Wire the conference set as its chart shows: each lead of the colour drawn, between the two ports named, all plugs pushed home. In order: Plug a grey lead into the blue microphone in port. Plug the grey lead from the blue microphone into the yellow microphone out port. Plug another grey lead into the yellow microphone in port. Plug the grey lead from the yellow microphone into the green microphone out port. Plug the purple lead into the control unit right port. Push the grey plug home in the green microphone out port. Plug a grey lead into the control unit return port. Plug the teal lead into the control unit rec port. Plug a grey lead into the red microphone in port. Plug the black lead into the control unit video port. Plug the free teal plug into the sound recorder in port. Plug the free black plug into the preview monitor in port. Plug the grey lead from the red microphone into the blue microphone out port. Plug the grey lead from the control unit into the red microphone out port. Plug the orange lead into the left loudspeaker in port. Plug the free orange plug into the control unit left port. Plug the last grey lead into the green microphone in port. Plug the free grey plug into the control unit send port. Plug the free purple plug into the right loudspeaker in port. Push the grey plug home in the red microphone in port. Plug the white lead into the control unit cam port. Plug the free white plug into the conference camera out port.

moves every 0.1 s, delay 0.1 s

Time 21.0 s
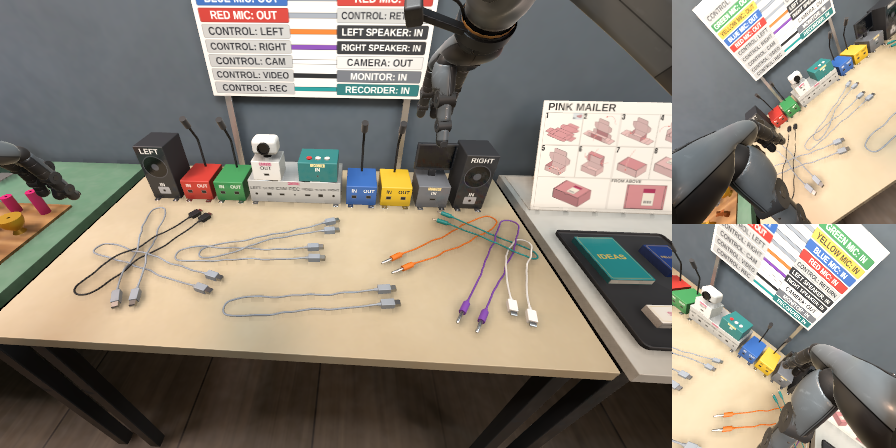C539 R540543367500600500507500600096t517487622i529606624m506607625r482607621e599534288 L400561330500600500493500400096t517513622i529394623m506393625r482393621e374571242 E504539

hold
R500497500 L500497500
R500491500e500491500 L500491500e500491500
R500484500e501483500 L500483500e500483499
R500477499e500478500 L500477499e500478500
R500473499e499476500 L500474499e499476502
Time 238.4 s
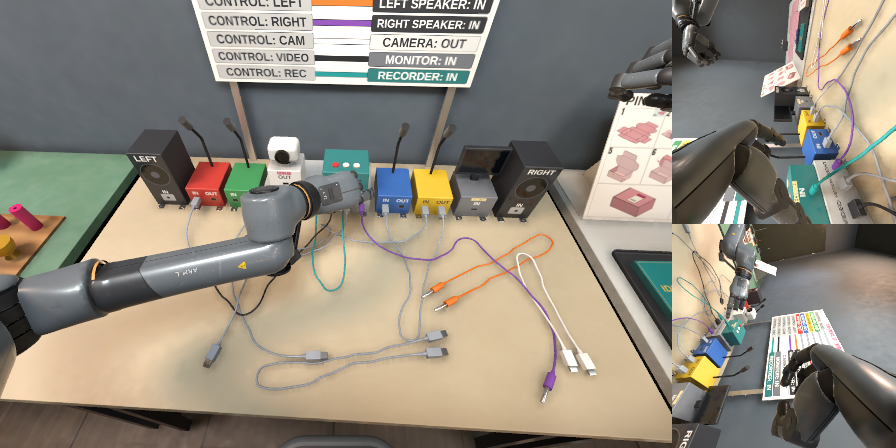C550 R602550348504568573409473530008t517529607i525564608m506544575r487541566e619583248 L505612362509562578403523492067t517510623i529396624m506456575r487460566e399583284 E500550

hold
L502487505505504496500t500498501i499507502
L504475510510508492500t500495501i499509501
L503472510512510491500t500496501i499508501
L502474507512511492500t500496501i500504500
L500477504512513494500t500492501i500505500
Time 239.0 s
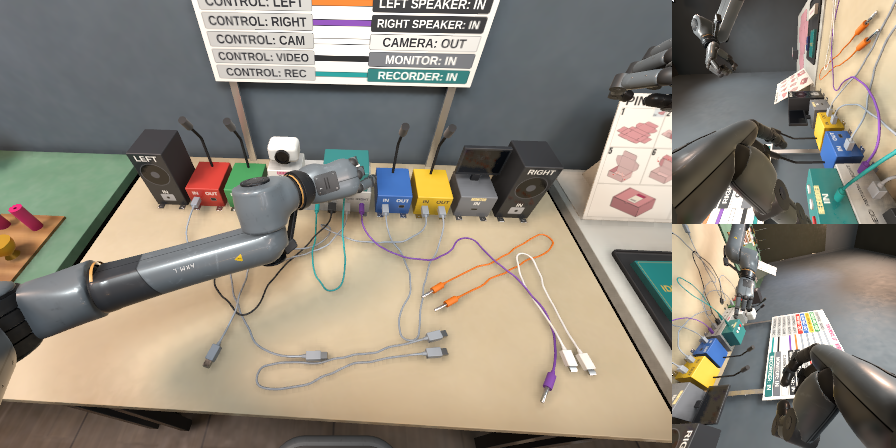C550 R602550348504568573408473530008t517529607i525564608m506544575r487541566e619583248 L507603365522551583405532505062t517509623i528403625m506456575r487460566e399585282 E500550

L498481501512514496500
L494486498511515498500t500495500i500504500
L492492494510516501500t500497500i500504500
L489499492508516503500t500497500i500504500
L486506490506516505500t500496500i500504500
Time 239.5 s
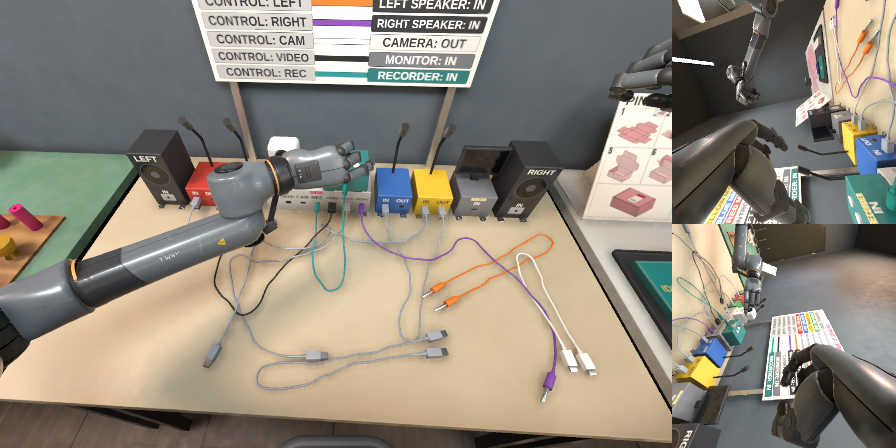C550 R602550348504568573409473530008t517529607i525564608m506544575r487541566e619583248 L506593364547532582413533537051t517501624i528409625m506456575r487460566e395583280 E500550

L482513488504516508500t500496500i500504500
L479519487502515511500t500496500i500504500
L475525487499514512500t500496500i500505500
L472528487497513513500i500505500
L470530486495512514500t500497500i500505500
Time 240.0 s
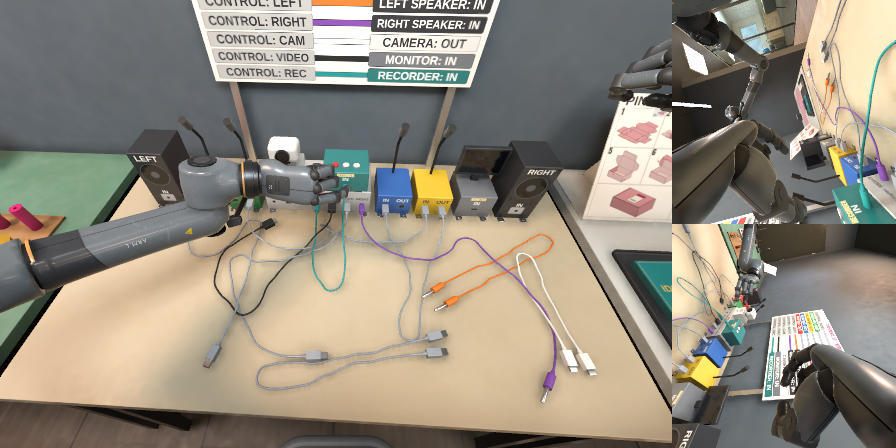C550 R602550348504568573409473530008t517529607i525564608m506544575r487541566e619583248 L496601357564536568424518562042t517495624i527416625m506456575r487460566e388571279 E500550

L467531486494511515500t500497500i500505500
L465532485492510515500i500505500
L463531485491508515500t500498500i500505500
L462529484490507515500t499497500i499505500
L462528483489507514500i499505500
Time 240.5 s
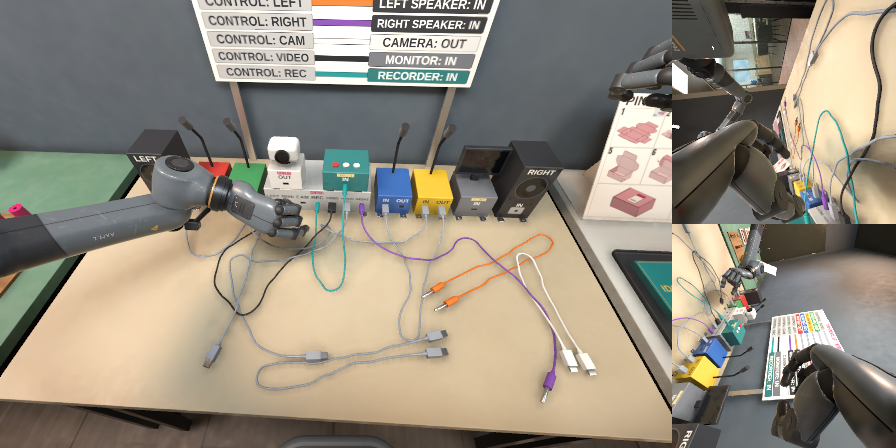C550 R602550348504568573409473530008t517529607i525564608m506544575r487541566e619583248 L477619348563560549434507575035t517491624i526424625m506456575r487460566e385560279 E500550

L461526482488506514500t500497500i500505500
L460525481488505514500t500496500i499506500
L459522481487504514500t500495500i499506500
L461520480487503513500t500495500i499506500
L466515482488502511500t500495500i499506500
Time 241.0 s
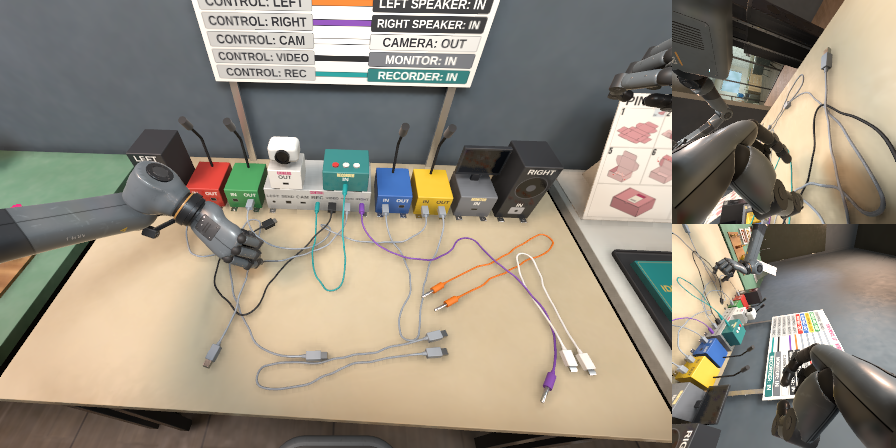C550 R602550348504568573409473530008t517529607i525564608m506544575r487541566e619583248 L455633337549583527441508581026t517486624i525432625m506456575r487460566e384555278 E500550

L471512484489502510500t500495500i499506500
L479508488492501508500t500494500i499506500
L486505491495501505500t500494500i499506500
L492502496497500502500t500494500i499506500
L497501499t500494500i499507500
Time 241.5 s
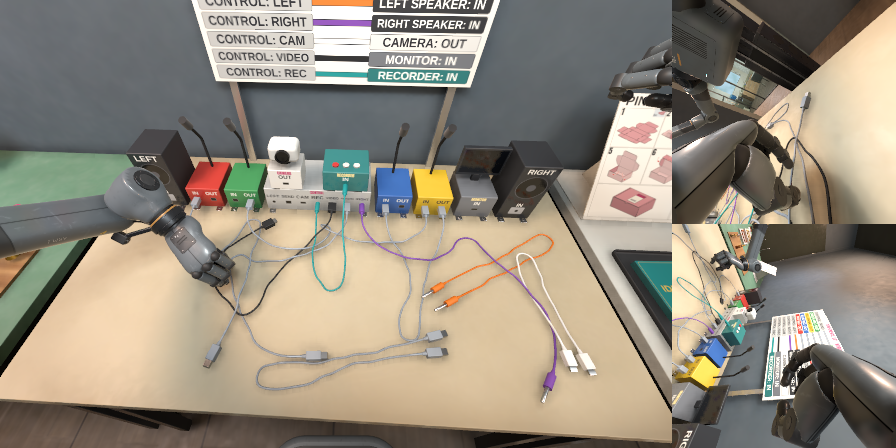C550 R602550348504568573409473530008t517529607i525564608m506544575r487541566e619583248 L440639328536593511442513581013t517478624i525441625m506456575r487460566e383553277 E500550

L500501499499500501500t500494500i499507500
Lt500494500
L500500500t500494499
Lt500494500
Lt500494500
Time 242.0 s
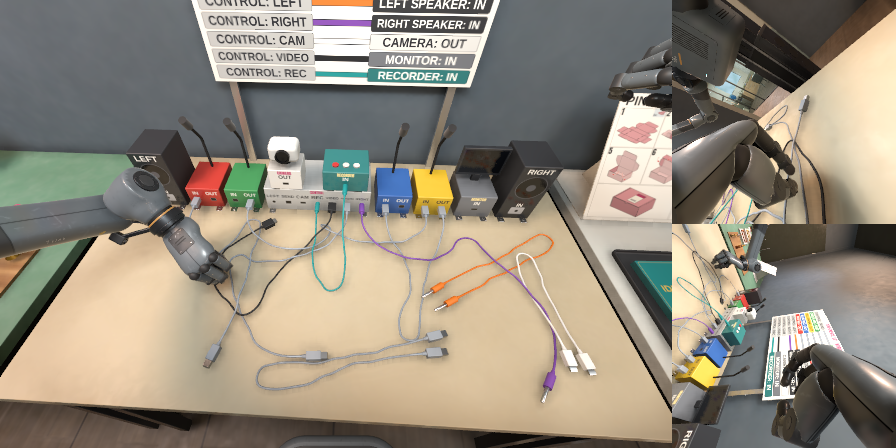C550 R602550348504568573409473530008t517529607i525564608m506544575r487541566e619583248 L439639328535593510442513580000t517469624i524450625m506456575r487460566e383553277 E500550

Lt500495500
L500501500t500494500
L500505503t500494500
L500510506t500494500
L500513507t501496499i500504499
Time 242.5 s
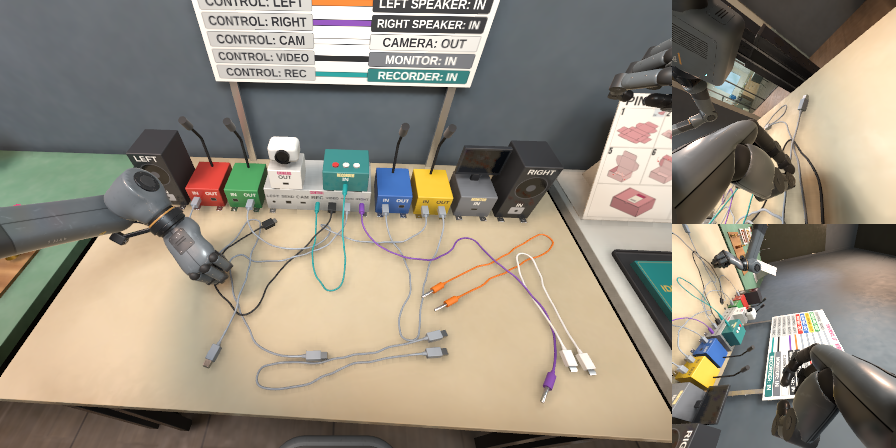C550 R602550348504568573409473530008t517529607i525564608m506544575r487541566e619583249 L439640329535593510442513580000t517462624i524449625m506456575r487460566e384554278 E500550

L501513506t501496498i500505498m500500497r500500498
L500511503i500505498r500500497
L499508500t501495498i500505498m500500497r500500497
L497504494m500500497r500500497
L494503489i500504499
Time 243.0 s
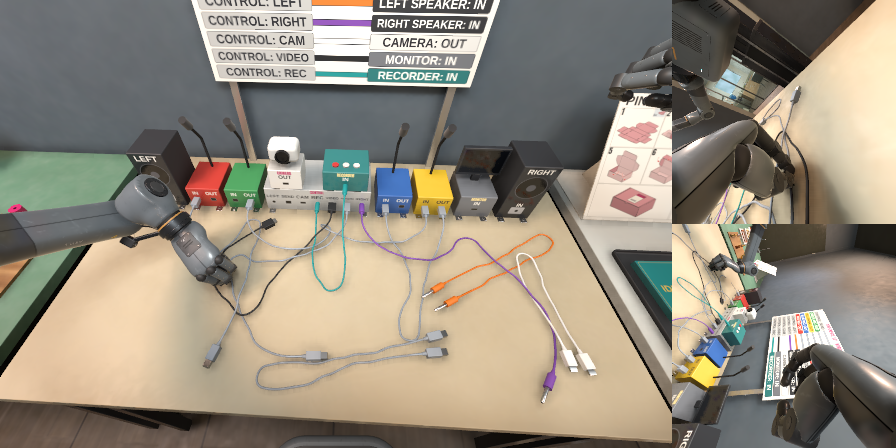C550 R602550348504568573409473530008t517529607i525564608m506544575r487541566e619583248 L439646331535593510442513580000t517461624i524450624m506456572r487460564e386558281 E500550

L491503485t501495499m500500498r500499498
L489503483t501496499i500502499
L489503481i500502499
L489504481t501494498i500505498
L489504481t501490497i499509497m500500499r500500499
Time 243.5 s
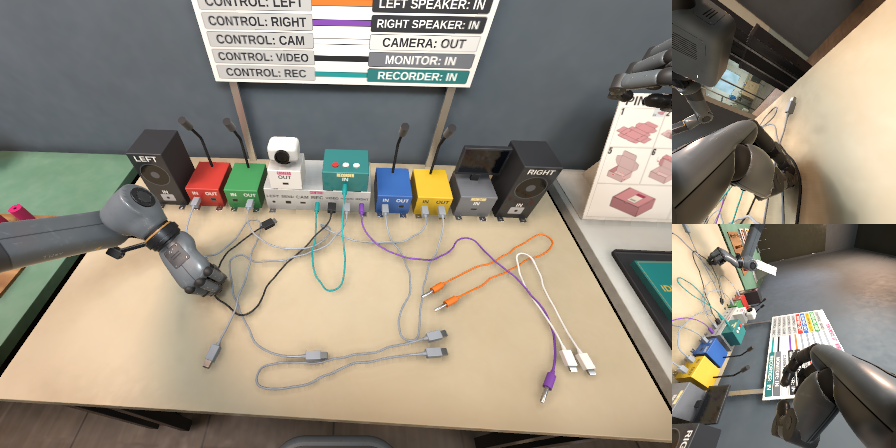C550 R602550348504568573409473530008t517529607i525564608m506544575r487541566e619583249 L435646324535593510442513580000t516461624i524451624m506456569r487459561e382555275 E500550

L489504481t502488496i499510496m500500497r500500498
L489504481r500500497
L489504481m500500497
L489504481m500500497r500499498
L488504481m500499498
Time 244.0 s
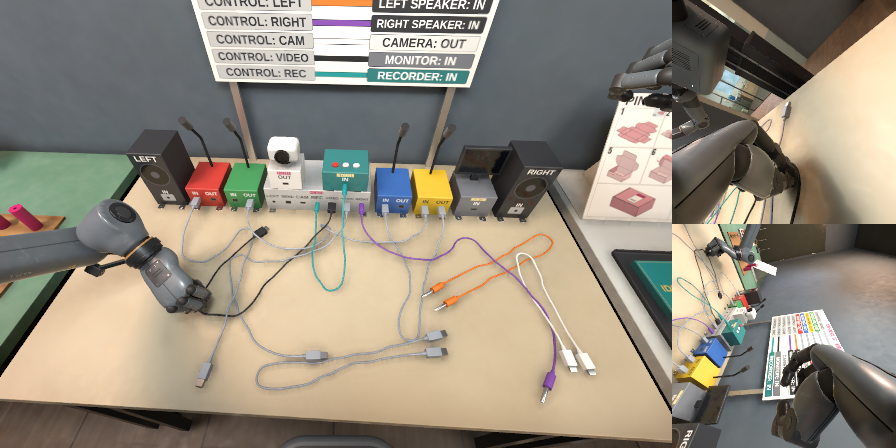C550 R602550348504568573409473530008t517529607i525564608m506544575r487541566e619583249 L430646314535593510442513580000t515461624i523453624m506456566r487459558e378552268 E500550

L488504481m500499498r500499499
L489504481r500499499
L489504481
L489504482
L490499484
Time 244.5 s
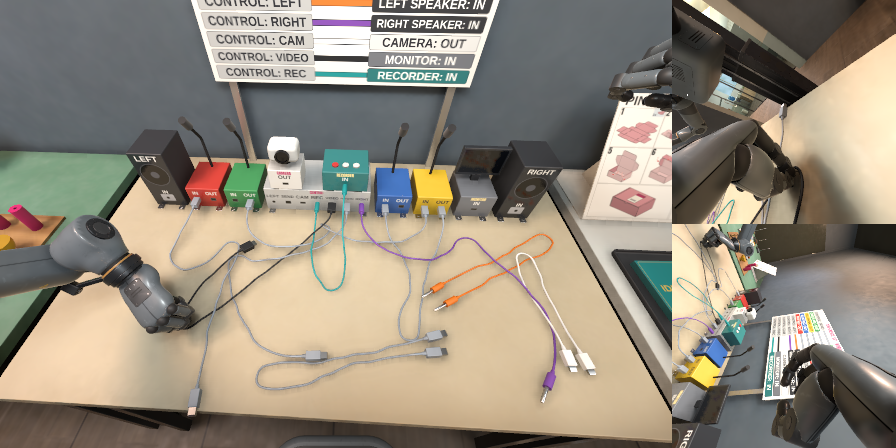C550 R602550348504568573409473530008t517529607i525564608m506544575r487541566e619583249 L425645305535593510442513580000t515461624i523453624m506455563r486457557e375548261 E500550

L492493486
L495486492
L498482497
L500481500
L501483500
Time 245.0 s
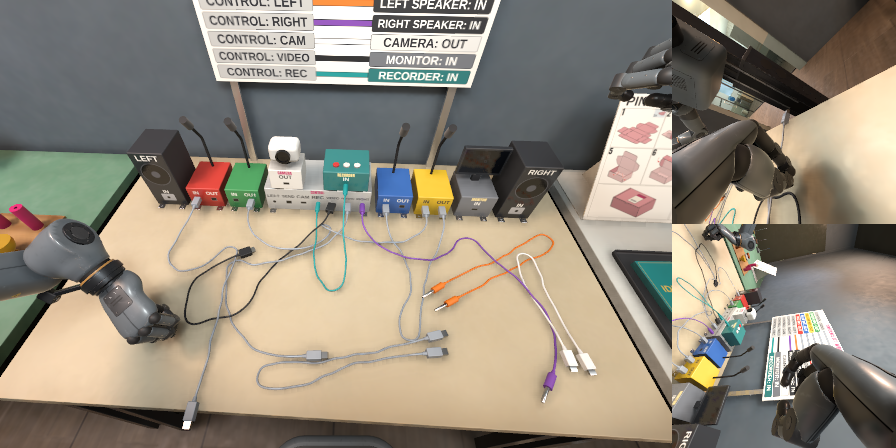C550 R602550348504568573408473530008t517529607i525564608m506544575r487541566e619583249 L422640300535593510442513580000t515461623i524452624m506455563r486457557e374543255 E500550

L500489500t503492498i500505498m500499499r500500499
L500496500t502496499i500501500m500500501r500501501
Lm500501503r500501502
Li500501499m500501504r500501503
L500500500i500502499m500501504r500501503
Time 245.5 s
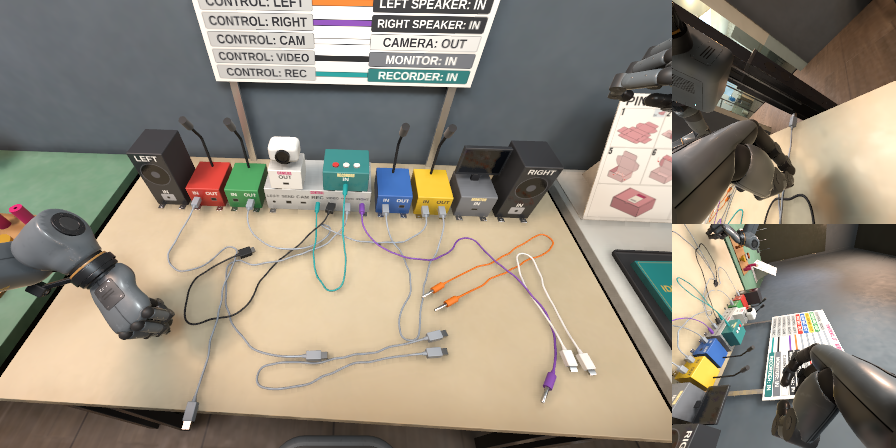C550 R602550348504568573408473530008t517529607i525564608m506544575r487541566e619583249 L422635300535593510442513580000t515461624i524451625m506455564r487458557e374540254 E500550

Lt501497499
hold
Lm500500501r500500501
L501499502i500502499
L509495509501495498500t501502499i500497500m500500502r500501502
L519491518502490495500t500511500i501487501m500500504r500501504
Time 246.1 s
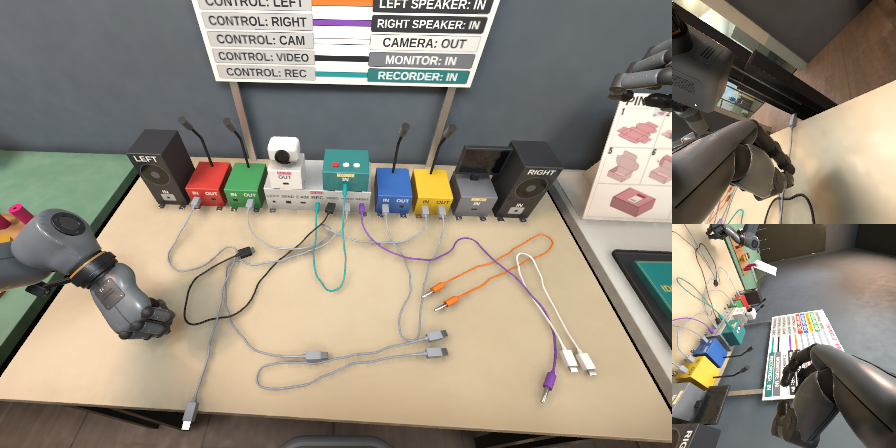C550 R602550348504568573408473530008t517529607i525564608m506544575r487541566e619583249 L422635301535593510442513580000t515460623i524450624m506456568r487459561e374540254 E500550

L526488525503487494500t501516500i502481501m500500506r500501505
L529486529503485493500r500500504e502499507
L530486529503484492500e501499505
L530486529504483493500r500500501
L531486529505483493500
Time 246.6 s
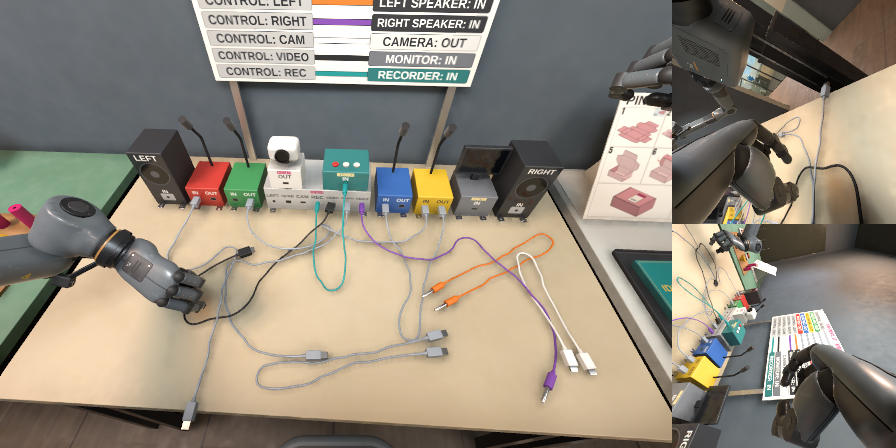C550 R602550348504568573409473530008t517529607i525564608m506544575r487541566e619583249 L436629314541588523426517565016t516476623i525431625m506456575r487460566e374540256 E500550

L532486529506484493500i500501499
L532488529506484494500
L532490530506483494500
L533492530506483494500t500499500
L533493530507483495500
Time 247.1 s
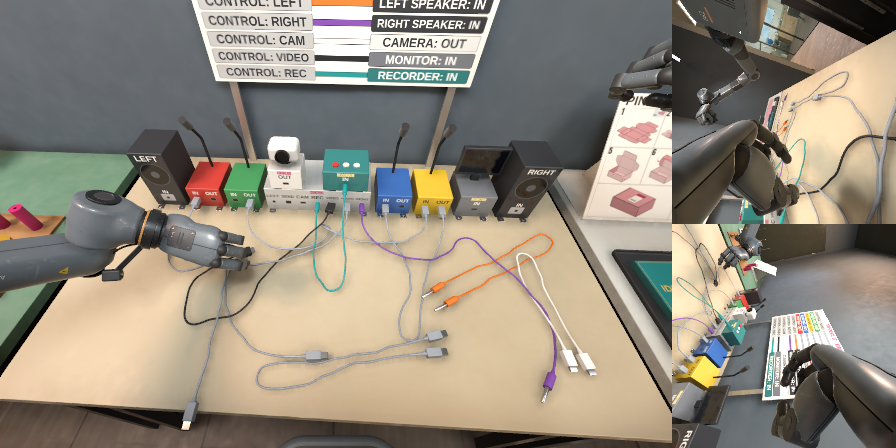C550 R602550348504568573409473530008t517529607i525564608m506544575r487541566e619583248 L454622331540581544411522541016t516477623i525432624m506456575r487460567e375544259 E500550

L534495530507484496500
L535497531507484496500
L536500532508483496500
L537502533508483497500
L536504533508483497500
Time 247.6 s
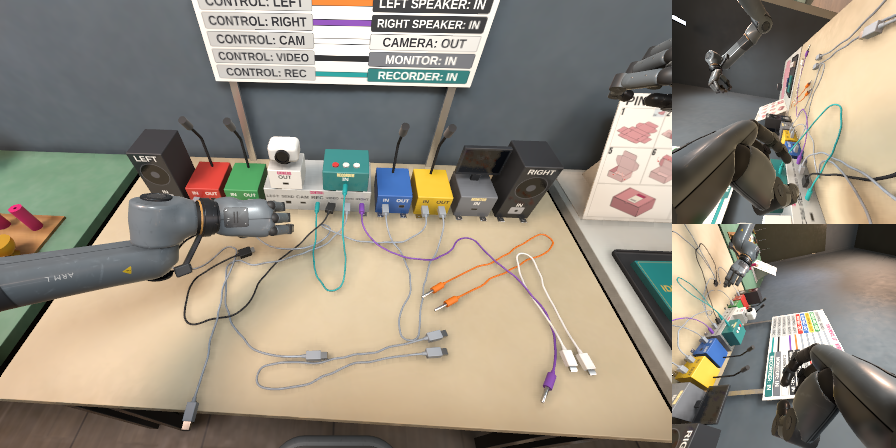C550 R602550348504568573409473530008t517529607i525564608m506544575r487541566e619583248 L473620349530571564405526515016t516476623i525432624m506456575r487460567e378559267 E500550

L536505533508483497500
L534509531508484498500
L532513529507486499500
L526518523505490500500
L519520516504493500500
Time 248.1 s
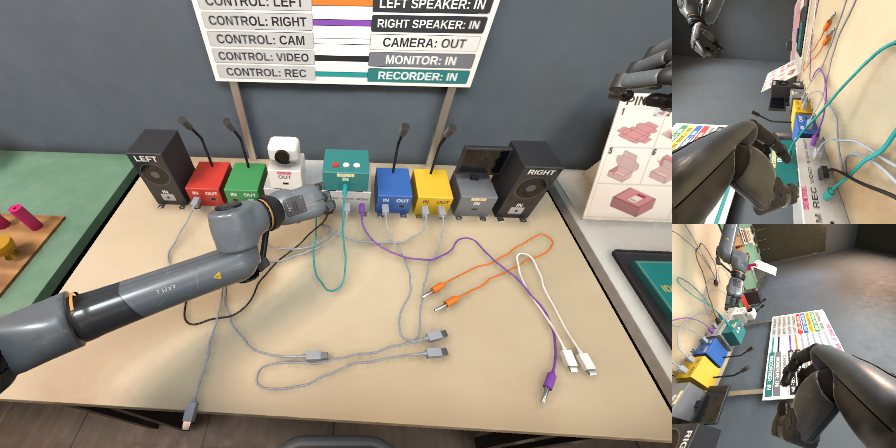C550 R602550348504568573408473530008t517529607i525564608m506544575r487541566e619583248 L492624368512561578405530491016t516476623i525432624m506456575r487460567e396591273 E500550

L513519511503496500500
L508514507502498500500
L504508505i500499501
L502505502i500499501
hold
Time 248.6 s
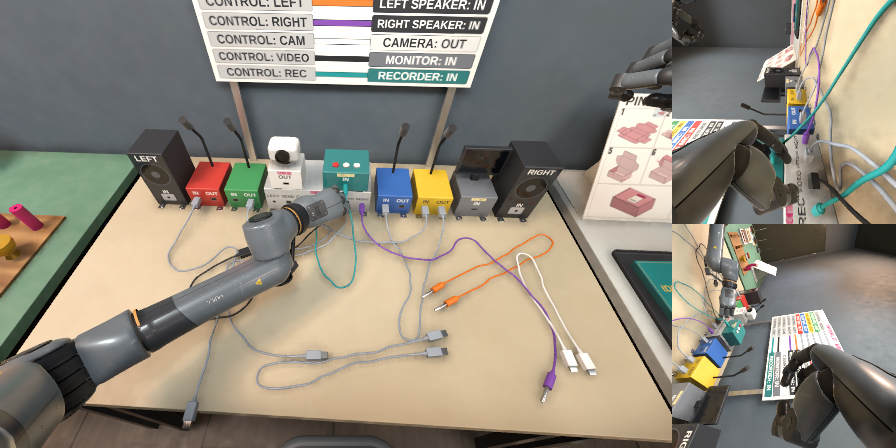C550 R602550348504568573408473530008t517529607i525564608m506544575r487541566e619583249 L498632374506557582406530486015t516476623i525432625m506456575r487460567e409604272 E500550

hold
Li500499500
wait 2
L501506504
L502512507i500498500
L501513508
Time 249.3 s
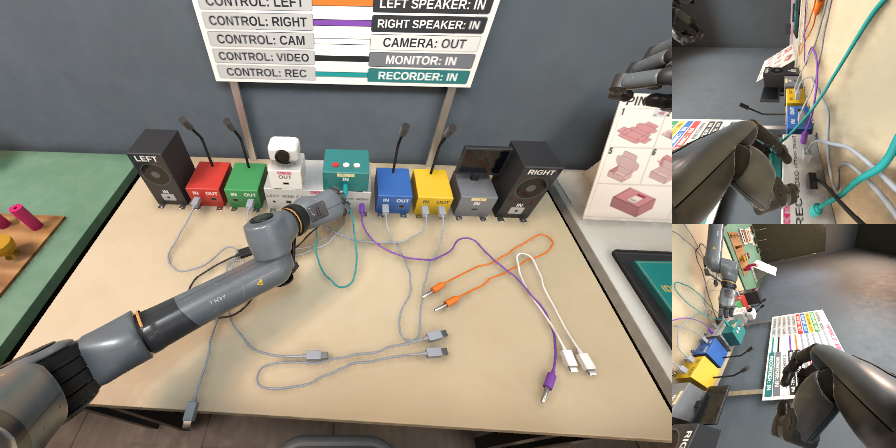C550 R602550348504568573408473530008t517529607i525564608m506544575r487541566e619583249 L498633374506557582406530486015t516476623i525432625m506456575r487460567e410604272 E500550

L501512507
L500512507
L502510506
L501508504
L501506502t501500501
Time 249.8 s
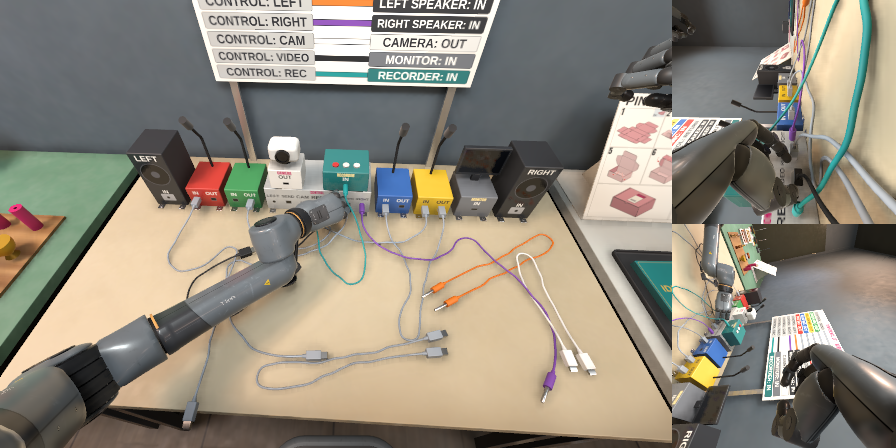C550 R602550348504568573408473530008t517529607i525564608m506544575r487541566e619583248 L499639377506557582406530486017t516476623i526431625m506456575r487460567e415607271 E500550

Lt502500501i500499500
Lm500500501
Lt501499500i500501500
Li500503501
Lm500500499
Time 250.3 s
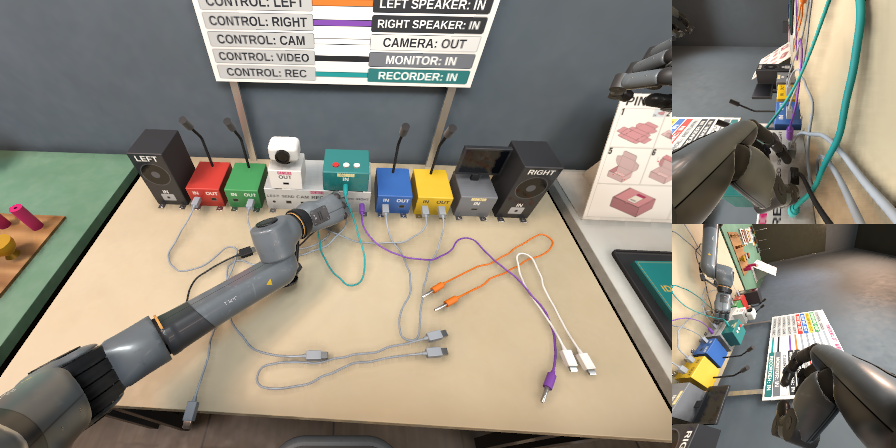C550 R602550348504568573408473530008t517529607i525564608m506544575r487541566e619583249 L499640378507557582406531486016t517477624i525433624m506456575r487460567e416608271 E500550

Li499504500
Li499507500
hold
Li499506500
Li499507500
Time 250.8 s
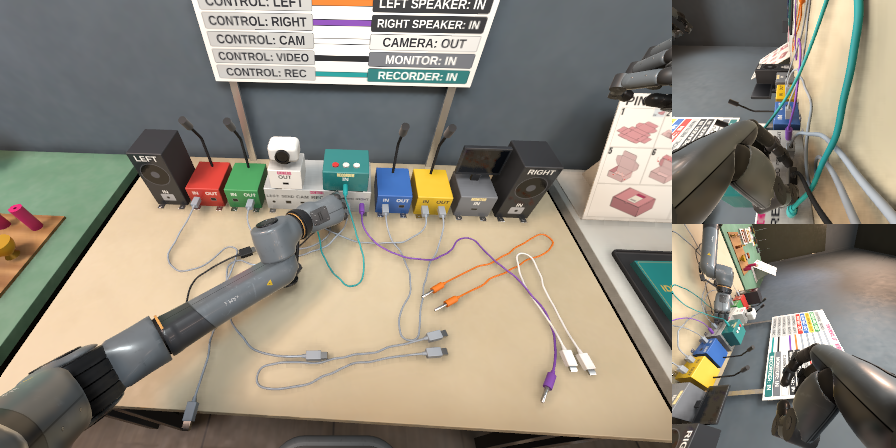C550 R602550348504568573409473530008t517529607i525564608m506544575r487541566e619583249 L499641378506557582406530486012t516476624i525440625m506456574r487460567e416608271 E500550

Lt501491498i499508497
Lt502478495i498519492m500500498r500500498
Lt504467489i498529484m500500497r500500497
Lt504466488i497531483m500500497
Lm500500497r500500497
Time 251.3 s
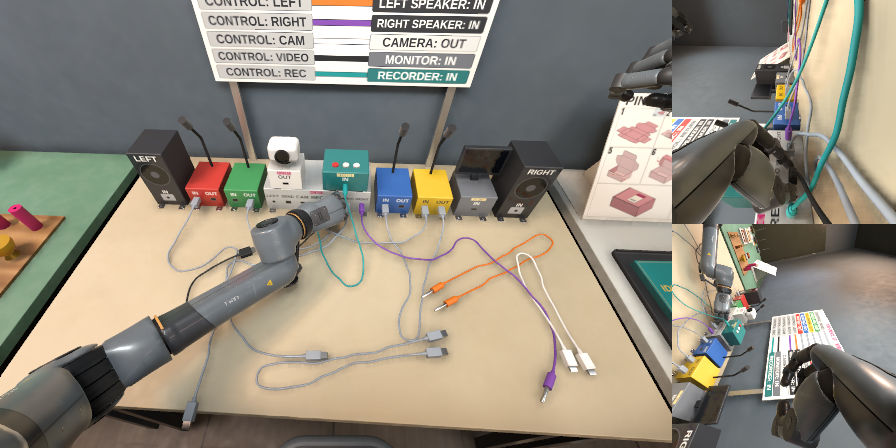C550 R602550348504568573408473530008t517529607i525564608m506544575r487541566e619583249 L499641378506557582406530486008t515474624i524443625m506456573r487460565e416608271 E500550

Lt506469489m500500497r500500497
Lm500500497
Lt507468488m500500497r500500497
hold
Lm500500497r500499497
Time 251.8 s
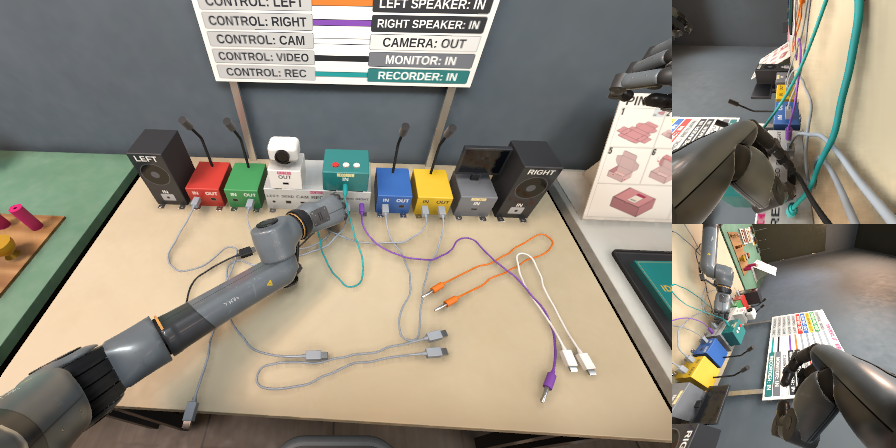C550 R602550348504568573408473530008t517529607i525564608m506544575r487541566e619583249 L499641378506557582406530486007t513473623i524443625m506456568r487460560e416608271 E500550

hold
L500500503
L500501505m500499498r500499499
L500501507
L500502510
L500502511
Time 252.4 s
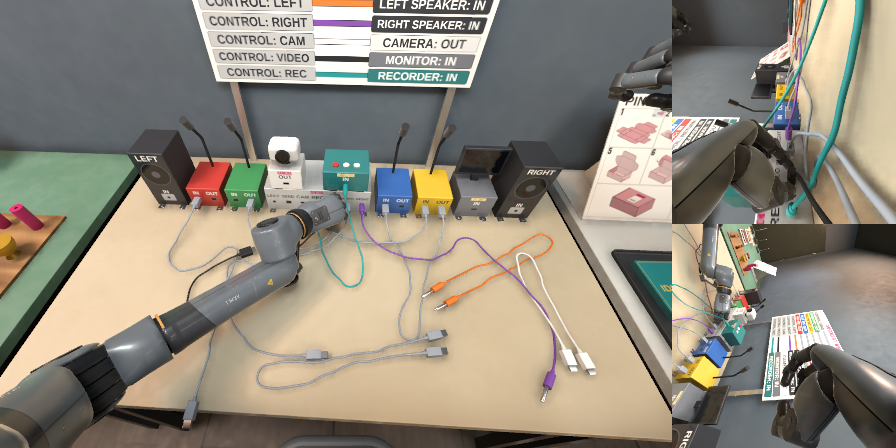C550 R602549348504568573408473530008t517529607i525564608m506544575r487541566e619583249 L499641378506557582406530486007t513473623i524444625m506455564r487458557e416608272 E500550

L499503511
hold
hold
L498501506
L498500503
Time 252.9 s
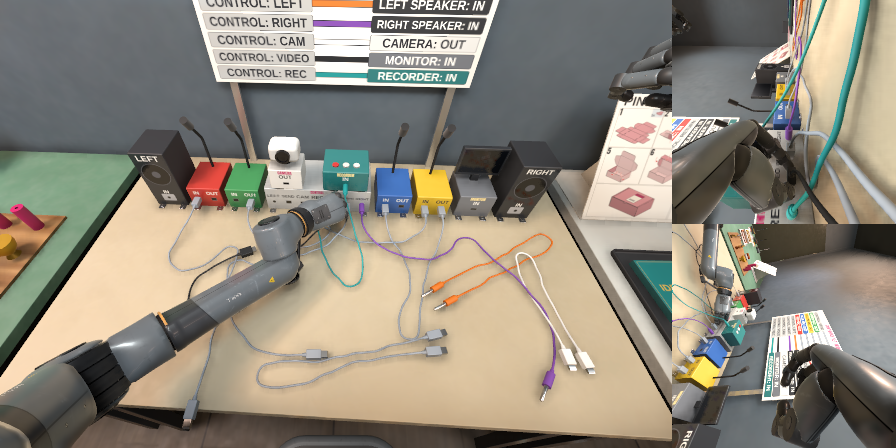C550 R602549349504568573408473530008t517529607i525564608m506544575r487541566e619583250 L500641380507557582406530486006t512473623i524444625m506455564r487458557e417608273 E500550

hold
hold
hold
Lt507471490i498527486m500500501
Lt506483496i499512494m500501505r500501503
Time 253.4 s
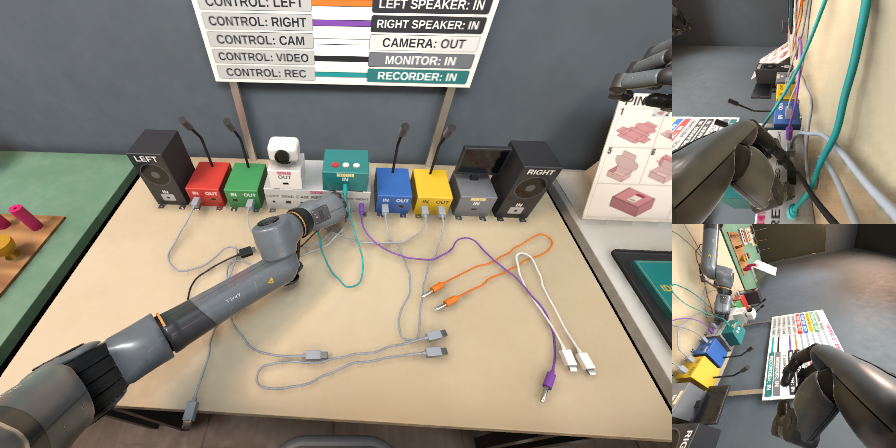C550 R602550348504568573409473530008t517529607i525564608m506544575r487541566e619583249 L499641379506557582406530486006t512473623i524444625m506455564r487458557e417608272 E500550

Lt505497500i500495499m500499507r500500506
Lt505502501i501489500m500500509r500500507
Lt504503500i501489500m500500508r500500506
Lt503503500i501490500m500501507r500501504
Lt501502500i501492500
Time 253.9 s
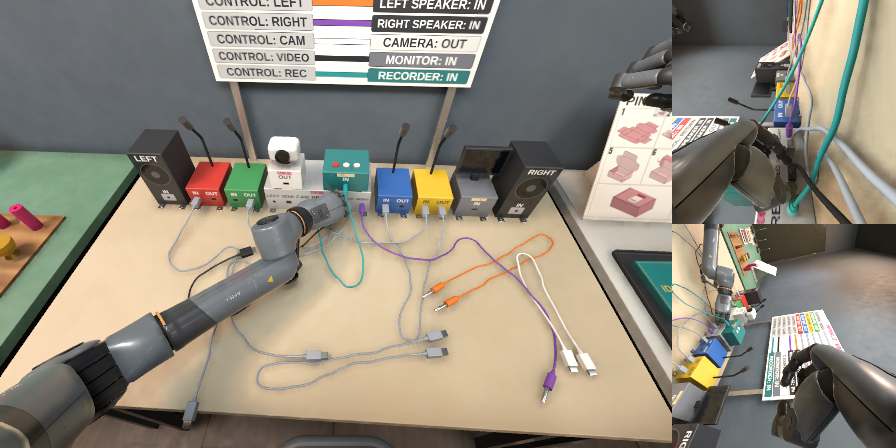C550 R602550348504568573408473530008t517529607i525564608m506544575r487541566e619583248 L499641379506557582406530486012t517474623i525435624m506456575r487459565e417607272 E500550

Lr500501501
L501497496i500494501
L501489491t500503500
L500479484t500503500i501495501m500499499
L499470476t499501500i500499501
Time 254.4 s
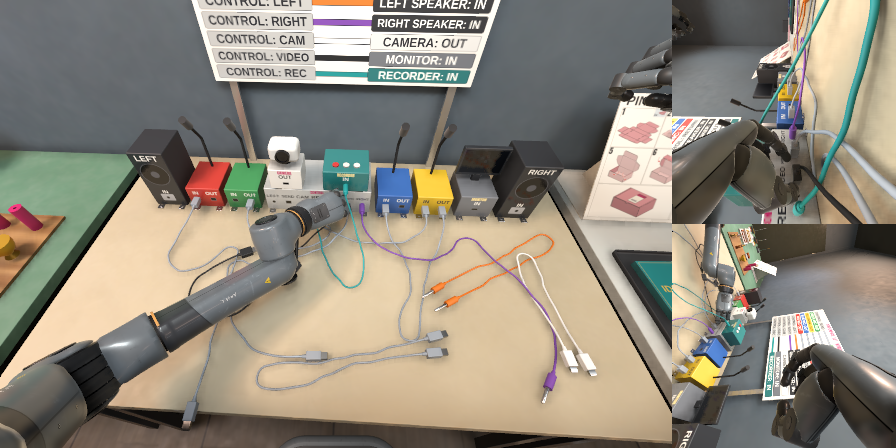C550 R602550348504568573409473530008t517529607i525564608m506544575r487541566e619583248 L499638377506557582406530486017t517476624i526428625m506457577r487460567e415607272 E500550

L493467472500504500500i500502500
L482473473498510500500i500504500m500500499
L473481479497515501500
L469488487496518501500
L468492491496519501500
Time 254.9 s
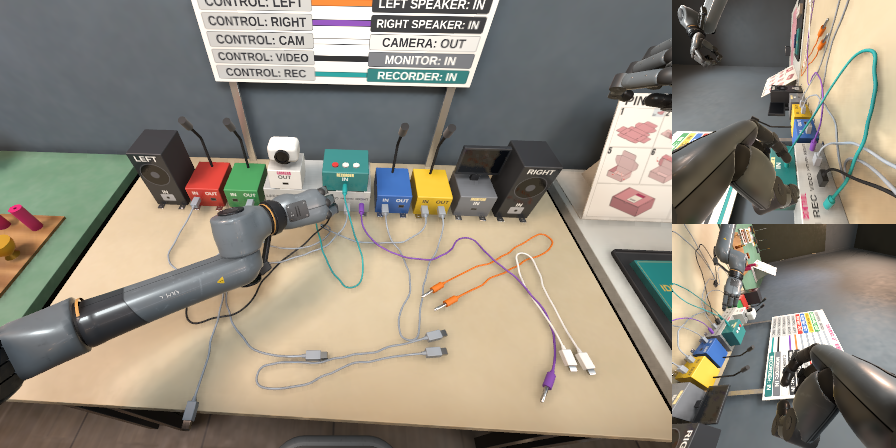C550 R602550348504568573408473530008t517529607i525564608m506544575r487541566e619583249 L490624364519560578404529501017t517477624i526431625m506456575r487460567e395591271 E500550

L467493492496519501500
L466494491496519502500
L465494492496519502500
L465497492496519502500
L465499492496520503500
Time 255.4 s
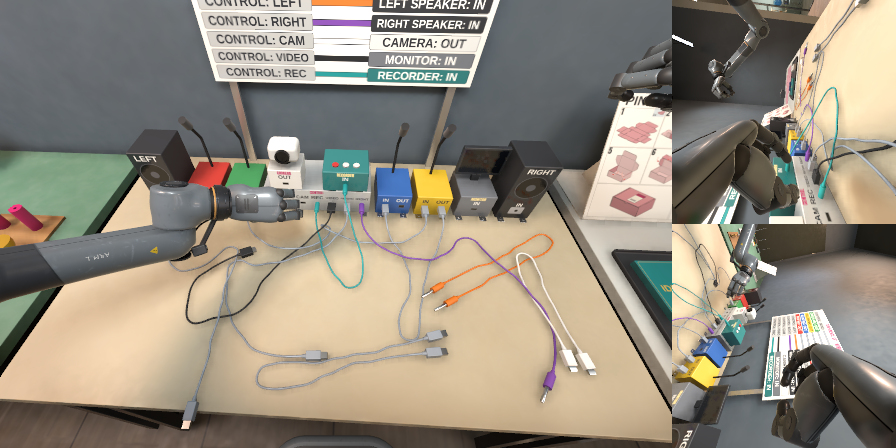C550 R602550348504568573409473530008t517529607i525564608m506544575r487541566e619583249 L473621358542565563409528532017t517477624i526431625m506456575r487460567e383563274 E500550

L465502491497519503500
L464504490497519503500
L464508490497519503500
L464514490497519504500
L470521492497516504500
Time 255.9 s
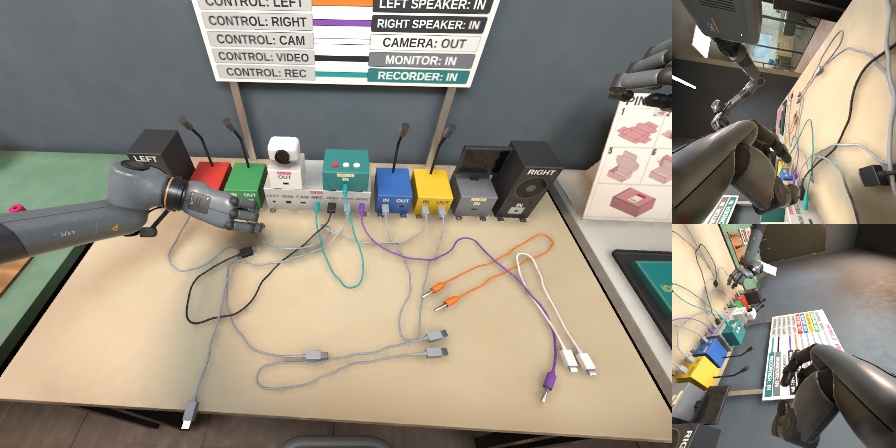C550 R602550348504568573409473530008t517529607i525564608m506544575r487541566e619583249 L454623352557571542424526560017t517477624i526431625m506456575r487460567e383555277 E500550

L477527494498511503500
L485527496499507502500
L491522497
L495514499500502500500
L498507500500501500500
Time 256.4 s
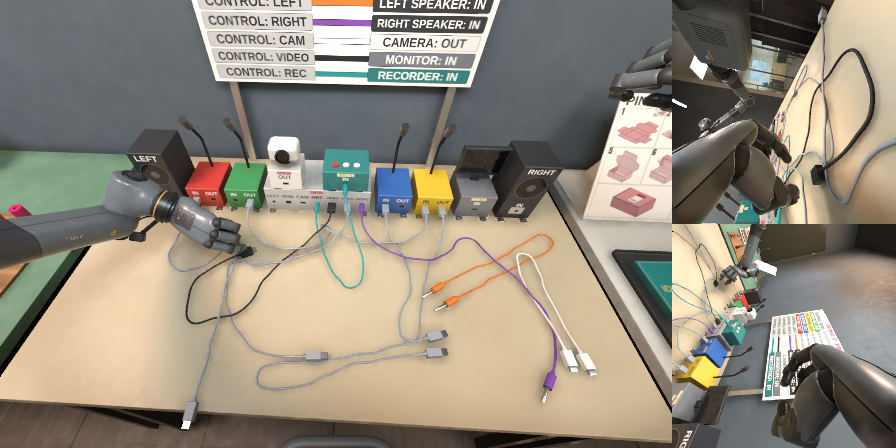C550 R602550348504568573408473530008t517529607i525564608m506544575r487541566e619583248 L445636349561573531434525571017t517477624i526431625m506456575r487460567e387561281 E500550

hold
L499501500
hold
hold
hold
L502506500499501502500
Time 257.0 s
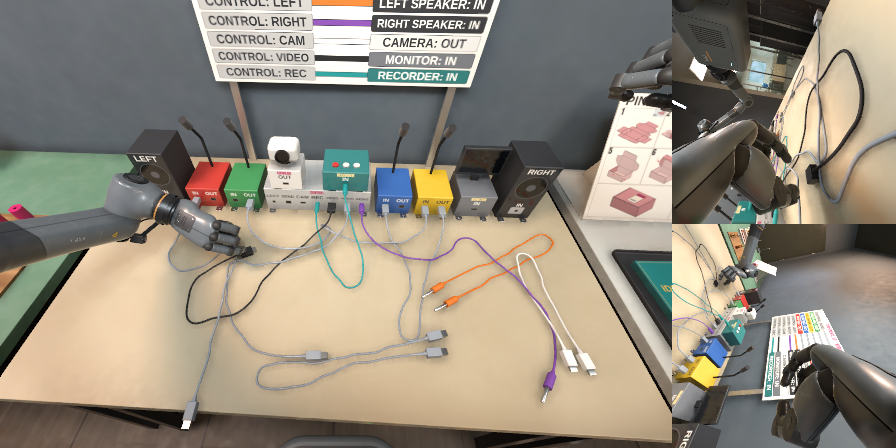C550 R602550348504568573408473530008t517529607i525564608m506544575r487541566e619583249 L444637349561573531434525571017t517477624i526431625m506456575r487460567e387562282 E500550

L504512499499502503500
L504515499499502502500
L503515500499501502500
L502513500
L501510500
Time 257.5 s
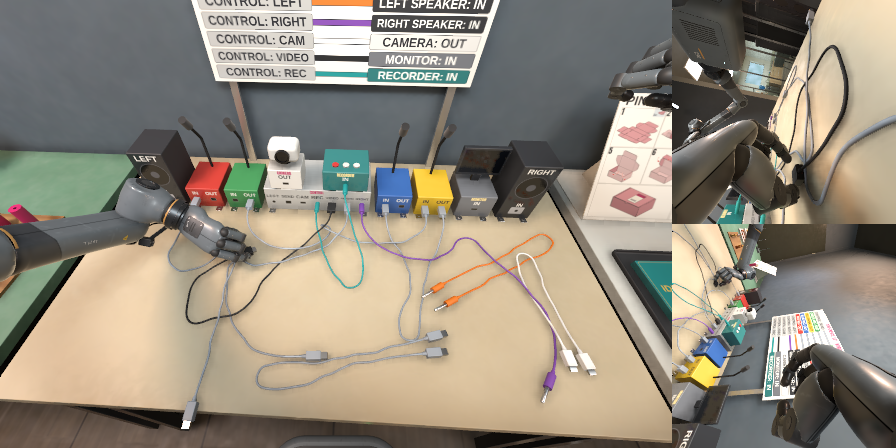C550 R602550348504568573409473530008t517529607i525564608m506544575r487541566e619583248 L446644348559576528435524572017t517477624i526431625m506456575r487460567e390565284 E500550

L500507500
L500505500
hold
Lt503501501
hold
Lt503499501i500504500
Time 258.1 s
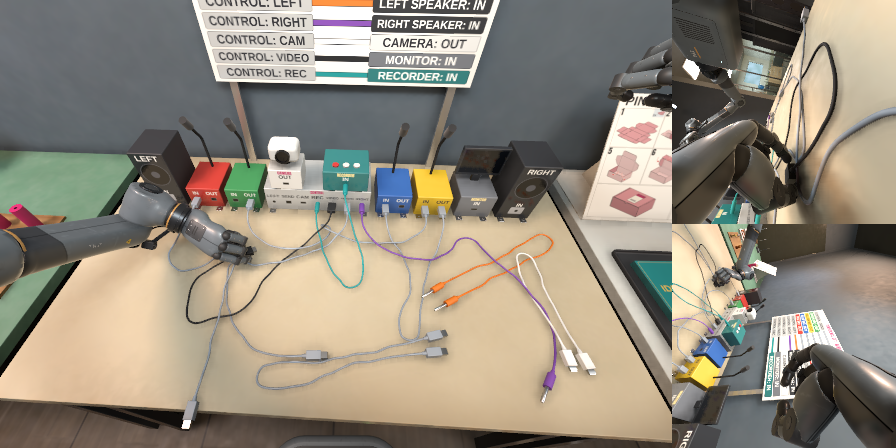C550 R602550348504568573408473530008t517529607i525564608m506544575r487541566e619583249 L446646349559576528435523572015t515475623i526431625m506456575r487460567e391567285 E500550

Lt502496500i499506500
Lt502495500i499506500
Lt502495500i499506500
Lt502495500i499506500
Lt503499500i500502499
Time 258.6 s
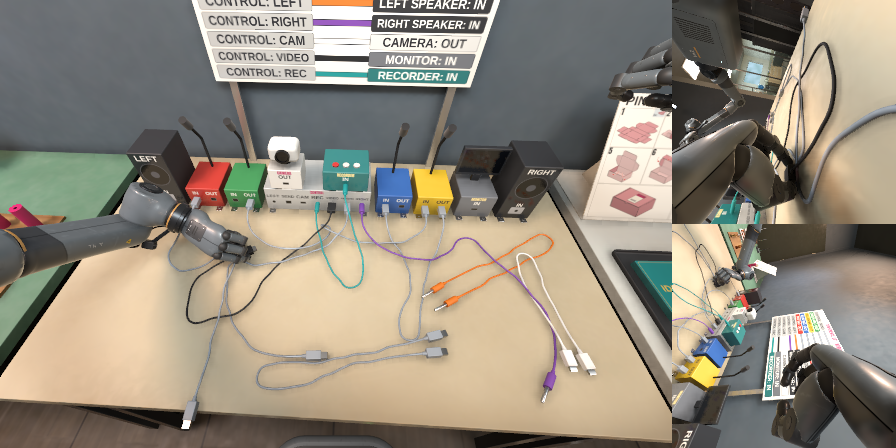C550 R602550348504568573409473530008t517529607i525564608m506544575r487541566e619583249 L446646349558576528435523572008t514471624i525438626m506456575r487460567e391567285 E500550

Lt503490497i499510496m500500498r500500499
Lt505480494i499519492m500500497r500500497
Lt505474490i498524489m500500497
Lm500500497r500500497
Lt506475491i498524489m500500497r500500497
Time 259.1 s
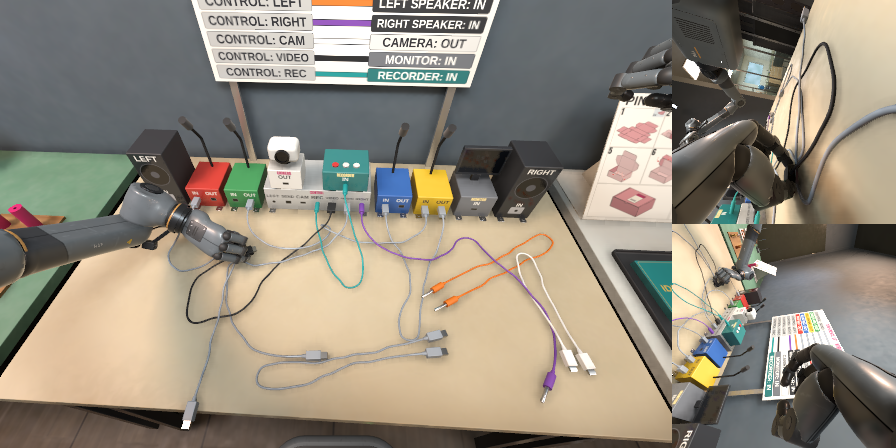C550 R602550348504568573409473530008t517529607i525564608m506544575r487541566e619583249 L446646349559576528435523572005t513469623i525440625m506456572r487460564e391567285 E500550

Lm500500497r500500497
Lt508477492m500500497r500500497
hold
L500500500m500500497r500499497e500496502
L500491499
